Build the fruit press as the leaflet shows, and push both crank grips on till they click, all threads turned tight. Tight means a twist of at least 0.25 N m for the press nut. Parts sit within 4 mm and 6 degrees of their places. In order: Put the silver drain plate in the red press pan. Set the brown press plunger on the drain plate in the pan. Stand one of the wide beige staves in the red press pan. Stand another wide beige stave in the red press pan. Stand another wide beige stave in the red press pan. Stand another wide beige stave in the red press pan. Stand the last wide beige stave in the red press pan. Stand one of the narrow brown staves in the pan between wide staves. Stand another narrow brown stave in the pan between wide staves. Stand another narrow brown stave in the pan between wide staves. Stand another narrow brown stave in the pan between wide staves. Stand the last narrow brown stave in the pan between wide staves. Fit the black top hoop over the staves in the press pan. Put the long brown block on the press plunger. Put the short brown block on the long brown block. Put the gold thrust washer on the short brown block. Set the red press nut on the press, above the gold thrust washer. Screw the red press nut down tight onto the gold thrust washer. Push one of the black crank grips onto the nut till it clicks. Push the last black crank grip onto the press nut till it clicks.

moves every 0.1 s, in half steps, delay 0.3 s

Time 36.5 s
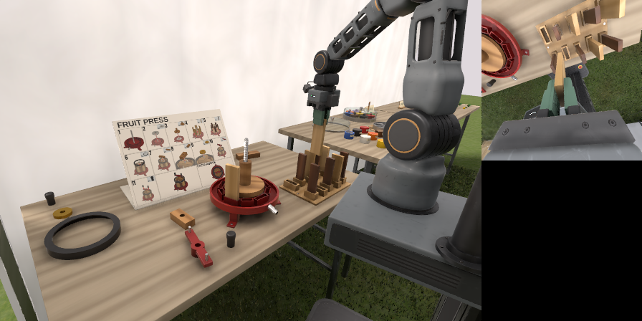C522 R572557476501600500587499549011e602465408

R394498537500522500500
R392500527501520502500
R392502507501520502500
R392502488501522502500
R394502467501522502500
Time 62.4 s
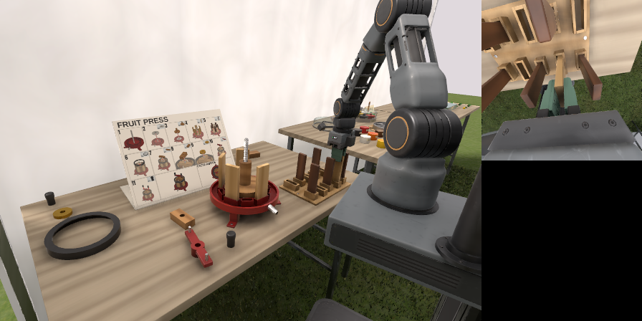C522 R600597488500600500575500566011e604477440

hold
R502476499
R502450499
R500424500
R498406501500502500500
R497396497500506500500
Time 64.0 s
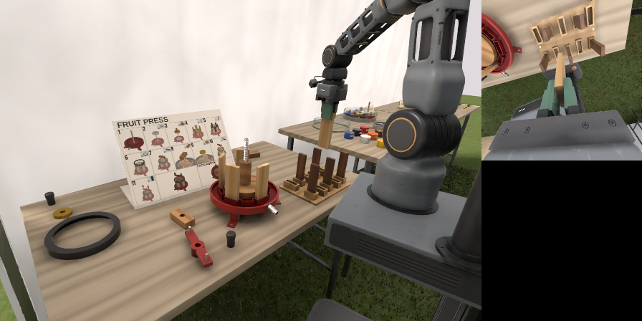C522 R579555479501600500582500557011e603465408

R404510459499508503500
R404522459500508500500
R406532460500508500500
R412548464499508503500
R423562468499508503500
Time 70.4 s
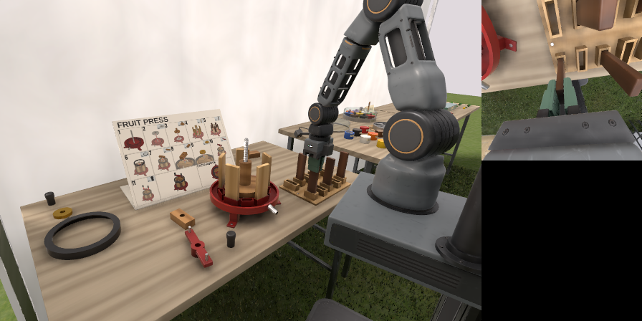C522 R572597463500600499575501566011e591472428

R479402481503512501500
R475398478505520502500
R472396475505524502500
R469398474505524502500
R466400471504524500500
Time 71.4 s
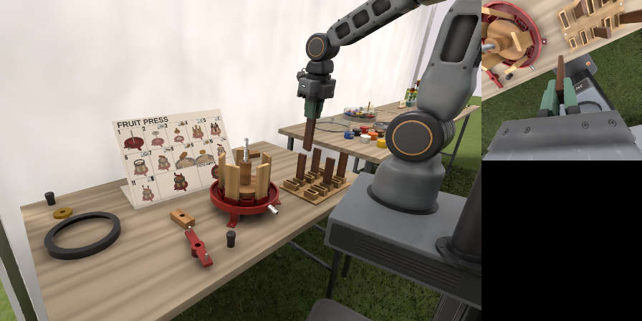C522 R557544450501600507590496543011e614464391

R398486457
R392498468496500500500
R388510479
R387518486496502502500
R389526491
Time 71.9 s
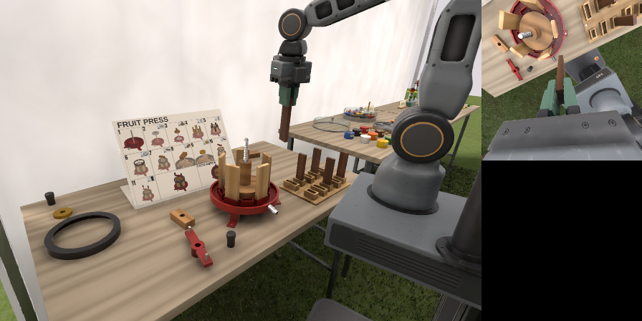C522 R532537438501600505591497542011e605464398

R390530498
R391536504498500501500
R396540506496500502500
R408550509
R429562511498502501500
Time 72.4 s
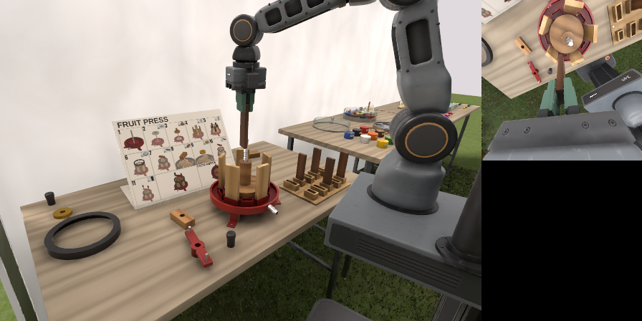C522 R505542436501600504591498541011e584468405

R464582513498502501500
R497600514
R519602514498500501500
R524592511
R521572508498500501500
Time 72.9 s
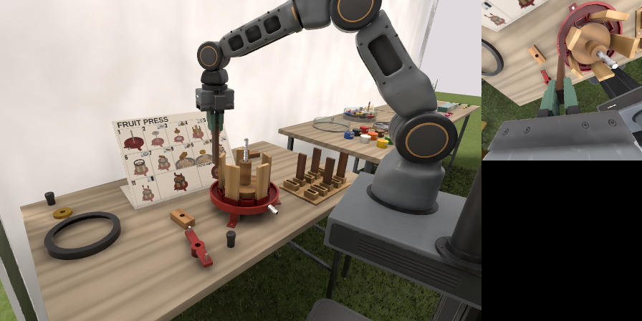C522 R488559439501600501592499540011e563479412

R514548507498502501500
R506524504
hold
hold
hold
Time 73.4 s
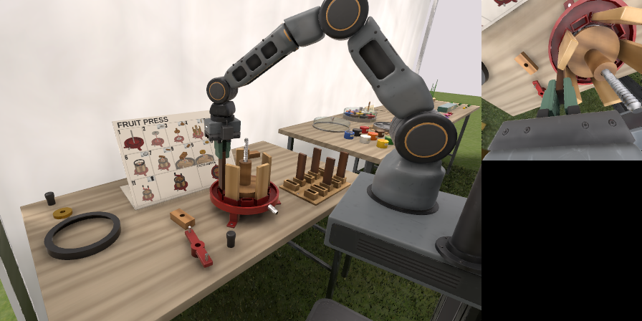C522 R493579441500600500592500540011e559483416

R502508499
R501516497
R501522497
R502522499
R500524500
R500524500
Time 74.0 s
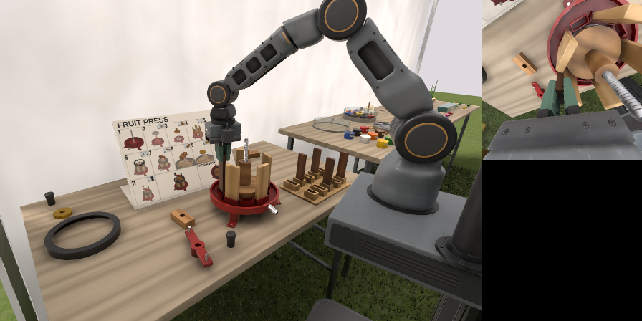C522 R493582441500600500592500540011e558484416

R500516500
hold
hold
R500500500500500500513
hold
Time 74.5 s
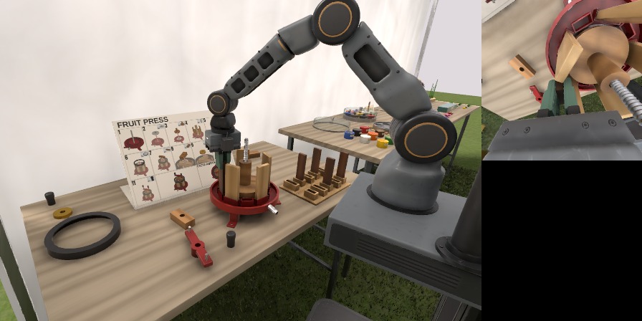C522 R493587441500600500592500540011e556486416

hold
hold
hold
hold
hold
hold
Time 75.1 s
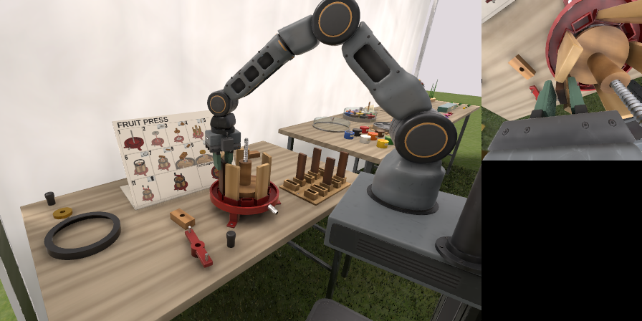C522 R493587441500600500592500540024e556486416

R500474500
R500450500
R502442499500498500500
R502448504500498500506
R507462525500496500500
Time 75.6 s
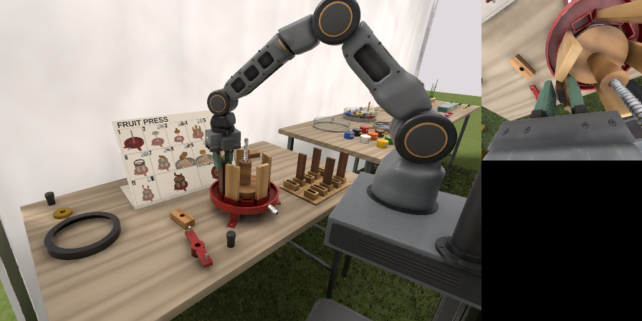C522 R493585441500600500592500540024e557485416

R515476550
R524488577499494498500
R532494595500492500500
R539498601500490500500
R547500599500490500500
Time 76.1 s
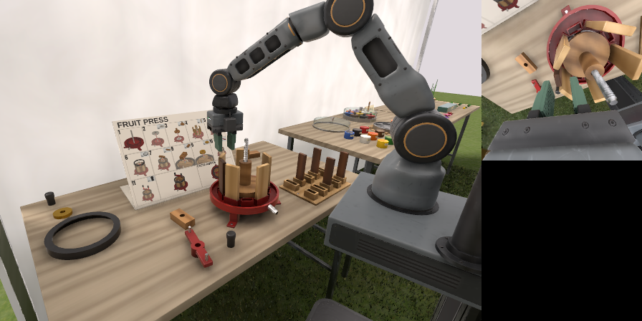C522 R495573446500600500591500542030e562481417

R556502594500492500500
R566502587502492499500
R576500576502492499500
R586498563500492500500
R596500550500490500500
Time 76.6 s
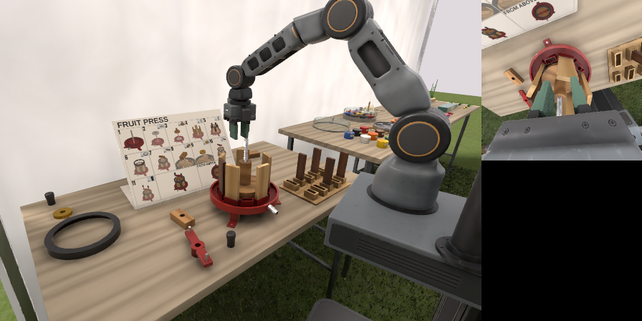C522 R507572473500600499587500549030e567483428

R603500536502490499500
R607500521502492499500
R609500510500492500500
R609502501499492498500
R606506493499492498500
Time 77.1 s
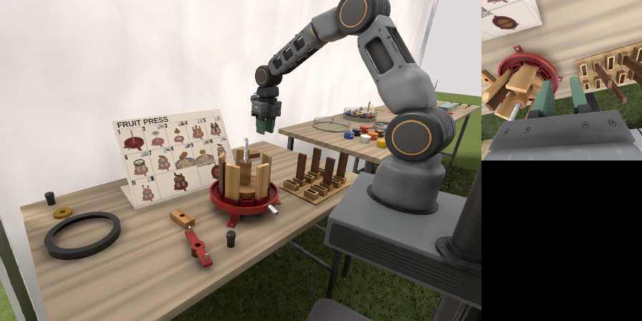C522 R531572489500600499582500557030e578479432

R594520490500492500500
R575536492502492499500
R544556496501492497500
R516570497499494498500
R502570499
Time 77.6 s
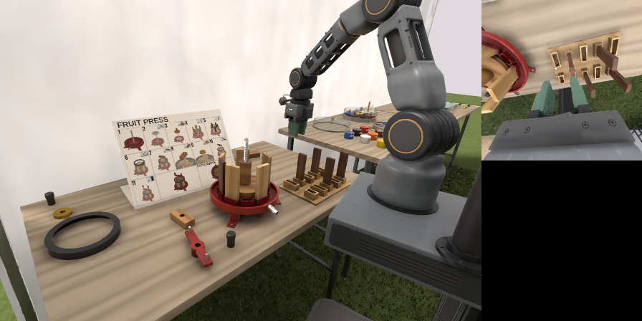C522 R560574489499600499578501563030e591473429

R500562500500500500476
R500552500
R500542500
R500524500
hold
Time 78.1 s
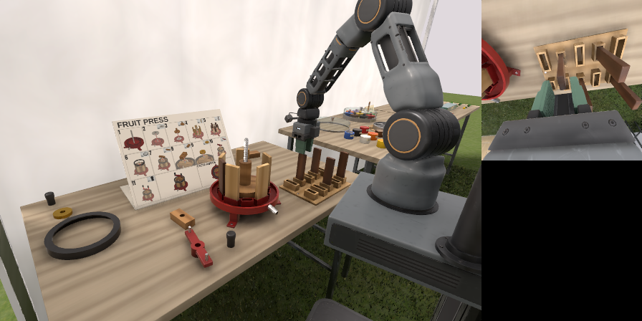C522 R566591488500600499575500566030e589477437

hold
hold
hold
hold
R500474500
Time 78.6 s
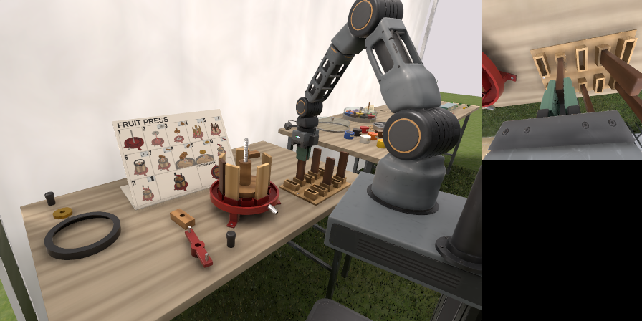C522 R566597488500600499575500566011e588480441

R497448499
R490428491502498499500
R478416485502494499500
R466408478505490496500
R457406471507486495500
R451412462509484496500
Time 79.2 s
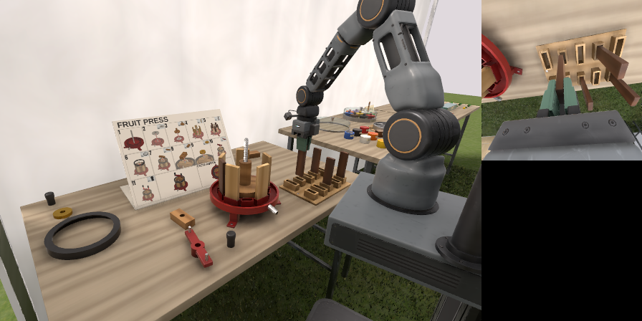C522 R565585487500600500574500567011e590476434

R446420456509484496500
R440428447507484497500
R437438440507482497500
R441450438504476498500
R441462438498470501500
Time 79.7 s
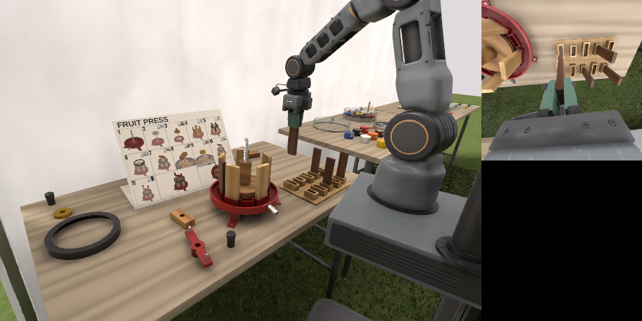C522 R551561477504600508564491576011e593468416

R443470438494464501500
R444476435492462501500
R445482434492464501500
R444486435492464501500
R445492432491462500500
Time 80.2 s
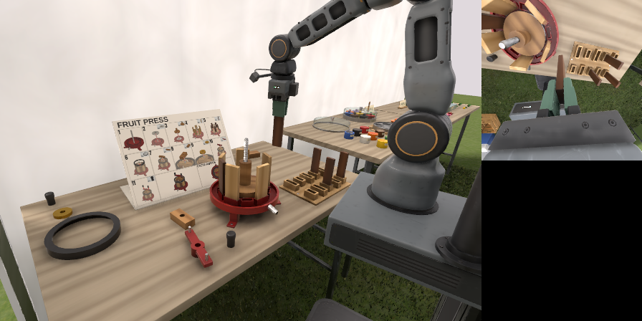C522 R535549460502600510541490591011e595465407

R445496432491462500500
R446502432491464500500
R450512430493466499500
R462536432496474500500
R475560437498486501500
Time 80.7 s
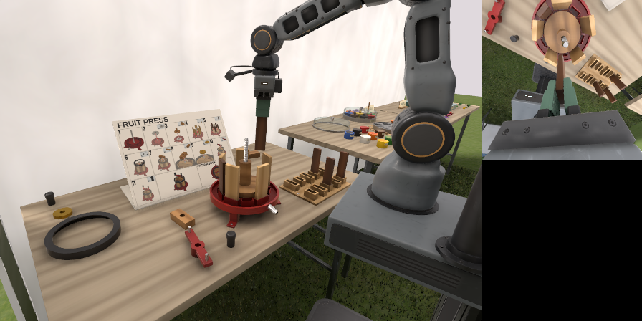C522 R520546441500600503507497600011e592466405

R493584453498494501500
R504600470
R507600491
R502588510
R498562525
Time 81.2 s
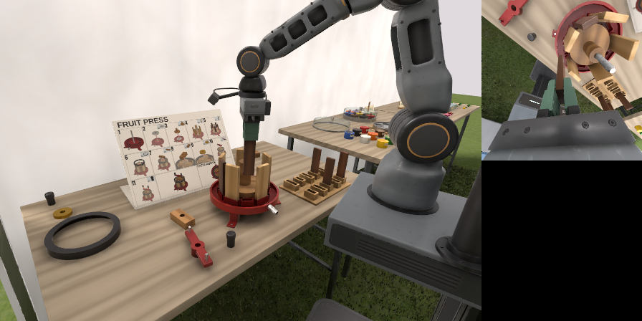C522 R513562425501600500490500599011e584468404

R496532530
R498512520
hold
hold
R500498500
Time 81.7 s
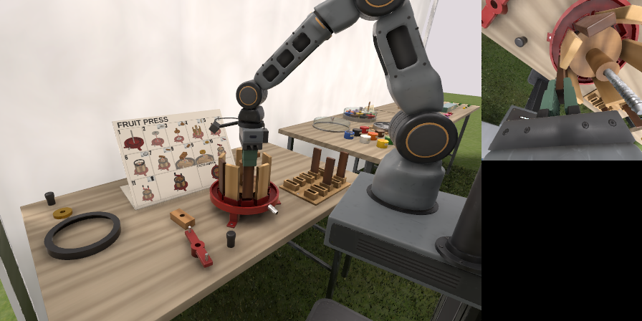C522 R513579429501600499490501599011e573473408

R500500500
R501508502
R501516502
R501522502
R500522500
R500524500
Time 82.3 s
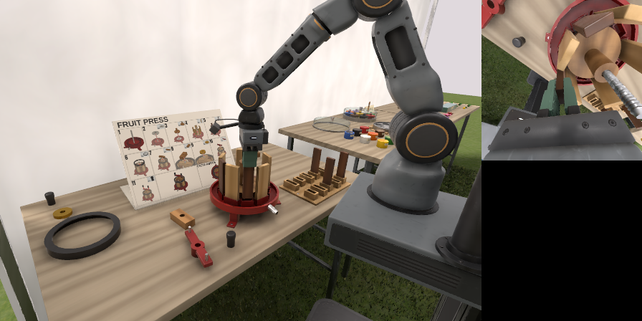C522 R513581430501600500490501599011e572473409

R500524500
R500516500
hold
hold
R500500500500502500513
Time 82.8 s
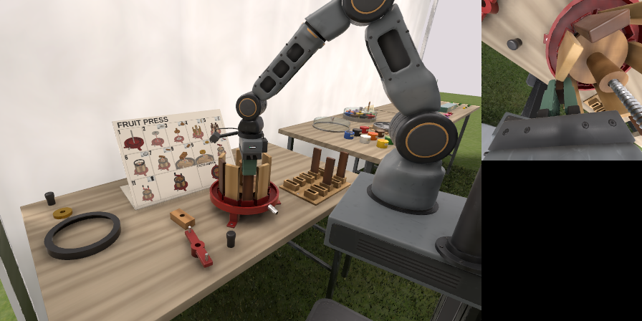C522 R513587430501600500490501599011e569475410

hold
hold
hold
hold
hold
hold
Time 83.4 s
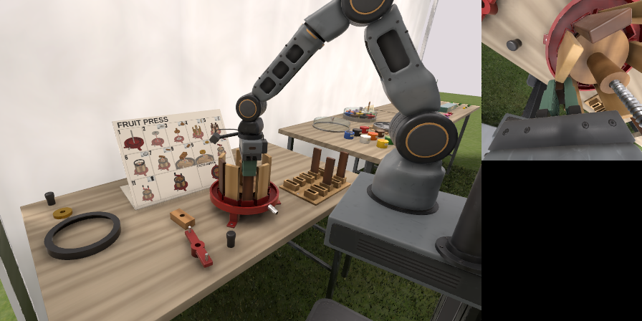C522 R513587430501600500491500600022e568476410

hold
R500476500
R500452500
R502444499500502500500
R503450501500504500506
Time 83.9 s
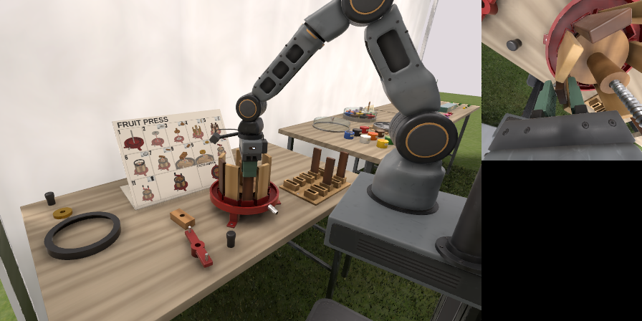C522 R513587430501600500491500600024e568476410

R513464510500508500500
R531480521500512500500
R555490537500518500500
R576494550500524500500
R586494557500526500500
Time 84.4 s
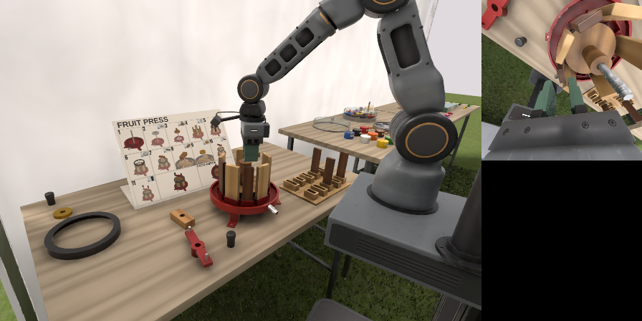C522 R514574430500600500494500600024e576471408

R589496560500528500500
R589498560500528500500
R589500560501528497500
R589500560501528497500
R589500560499528498500
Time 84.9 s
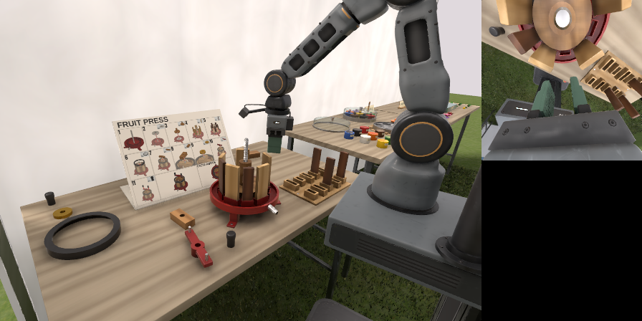C522 R537572445499600499519501598030e591466409

R591502559500528500500
R591504559502528499500
R589504560501528497500
R590506561501528497500
R590512561501528497500
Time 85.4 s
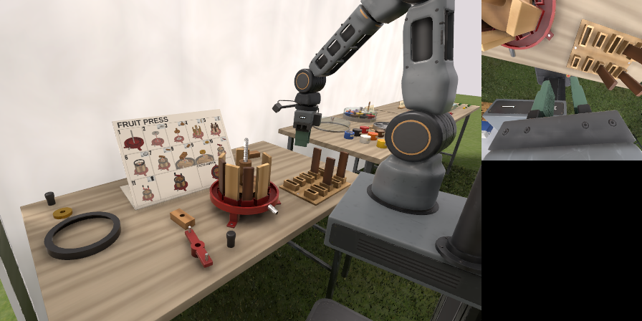C522 R561572461499600499544502590030e599465410

R584516557501526497500
R569524549502524499500
R550534535502520499500
R528548519501516497500
R509560507499514498500
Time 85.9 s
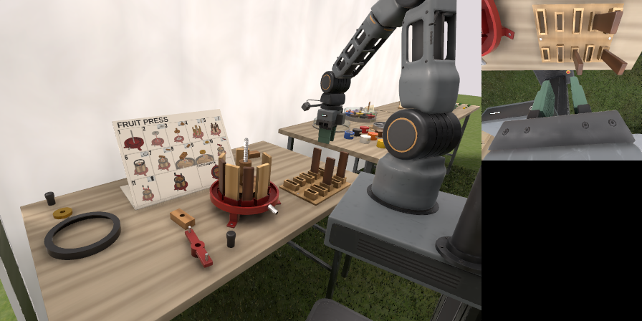C522 R585575476500600499566501575030e602467418

R501564502500510500500
R500560500500504500477
R500550500
R498540501
R500522500
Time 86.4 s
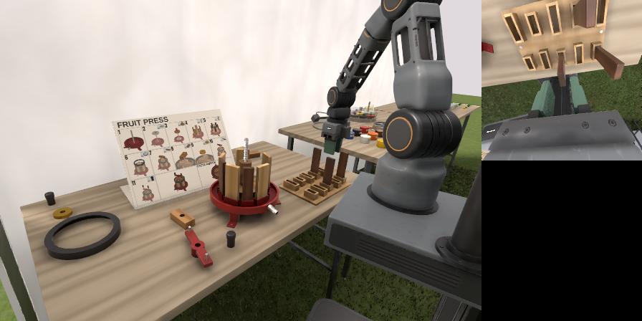C522 R590588480500600499575501566030e601471429

R500506500
hold
hold
hold
hold
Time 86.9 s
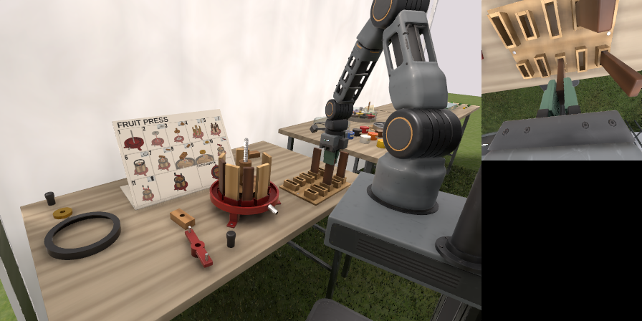C522 R590597480500600499575501566011e599475436

R500476500
R500448500
R499428498502498499500
R497420499500496500500
R485428505500494500500
R465446511500494500500
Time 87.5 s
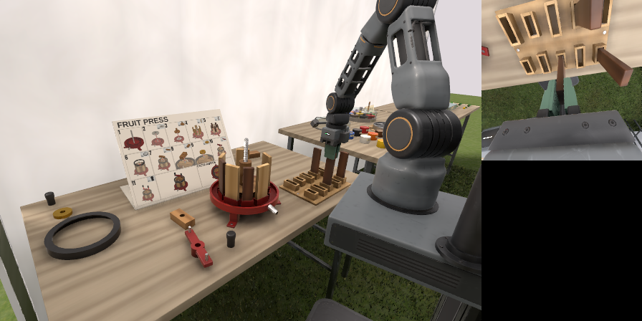C522 R590587480500600500575500566011e601471428

R435466517500492500500
R409482522500490500500
R397492523498488501500
R393498520498488501500
R393500509501488502500
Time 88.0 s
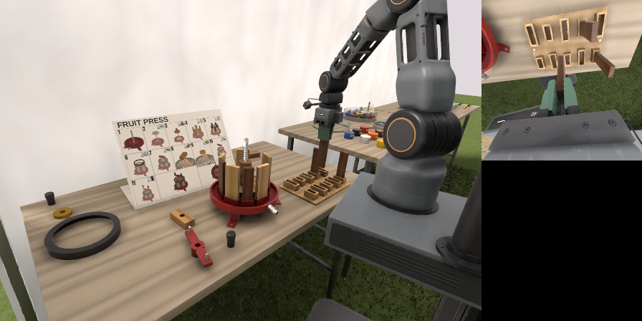C522 R577574483501600500570500572011e598469423

R394500496501488502500
R396500477501488502500
R398502461501490502500
R405502447500490500500
R413504440498488501500
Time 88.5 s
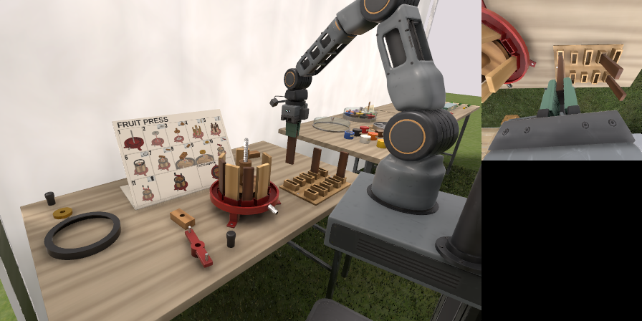C522 R548574484501600499561500579011e586473428

R422508440499488503500
R430514445501490502500
R449522459500494500500
R471524478498496501500
R488516492
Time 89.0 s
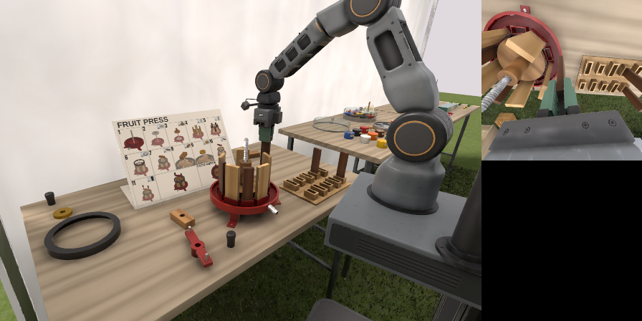C522 R524575469500600500553500585011e576475424

hold
hold
hold
R501508502
R499518503
R498524501
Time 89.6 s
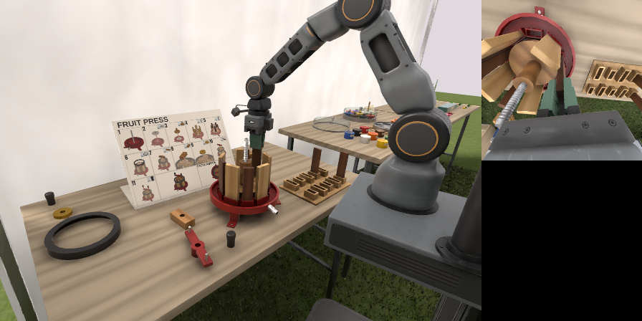C522 R520579466500600499551501586011e573477424

R500524500
R500524500
R500524500
R500516500
hold
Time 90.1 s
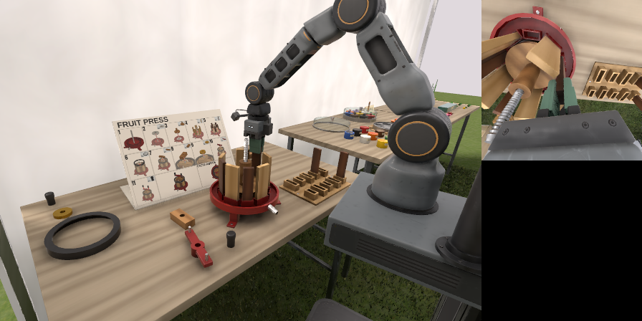C522 R520584466500600499551501586011e571479426

hold
R500502500499500498513
hold
hold
hold
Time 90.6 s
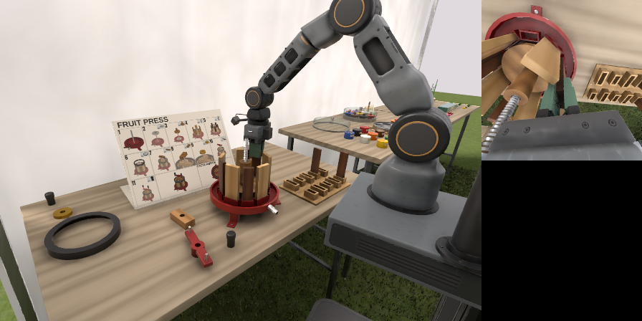C522 R520587466500600499551501586011e570480427

R500500500
hold
hold
hold
hold
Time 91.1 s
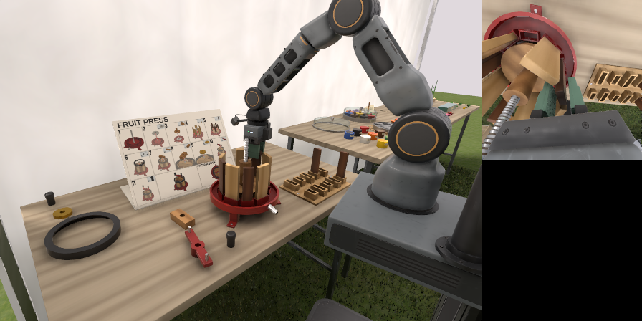C522 R520587466501600499551500586024e570480427

hold
R500476500
R500450500
R500442500
R503448503500502500506
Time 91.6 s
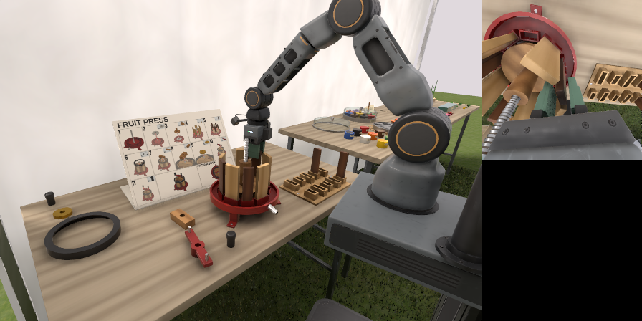C522 R520586466501600499551501586024e570480426

R521464513500504500500
R542478526500506500500
R566488541500508500500
R585494550500510500500
R594496555502510499500
